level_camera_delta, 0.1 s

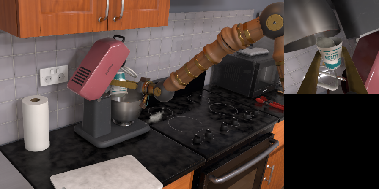R -98 548 1557, -73 14 66, -68 -24 -70, 87. Camera 806, 3 36 93, 100 -8 0

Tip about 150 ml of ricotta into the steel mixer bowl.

R517524504500500500490
